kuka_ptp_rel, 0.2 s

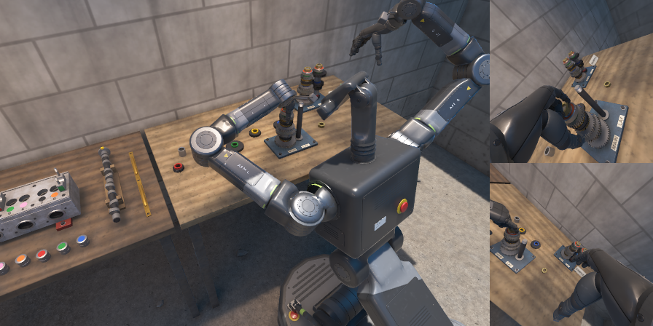R joints 24 124 40 98 -59 93 -151, 368 -347 381, 0 0 -100, 100 0 0, 96, tips 15 -12 123, 21 106 124, 4 106 125, -13 107 122, -28 104 102. L joints 123 23 -80 109 78 -61 46, 475 -89 196, 15 -18 -97, -62 74 -24, 47, tips 15 -7 124, 14 -95 124, 6 -43 74, -10 -41 66, -21 -40 59. Torso joints 135. Base. Camera -254 606 842, 62 -40 -67, -58 -82 -5

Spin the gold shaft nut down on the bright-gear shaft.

R: PTP_REL {A1 -0.25, A2 0.15, A3 0.00, A4 -0.09, A5 0.01, A6 -0.17, A7 -0.02}
L: PTP_REL {A1 0.31, A2 2.83, A3 -0.18, A4 1.87, A5 1.18, A6 0.50, A7 -0.87}
L: GRIP(42.9)
L: SET_index({index_x 0.7, index_y 3.2, index_z 0.3})
SET_base({forward -0.4, left -0.3, turn_left -0.03})
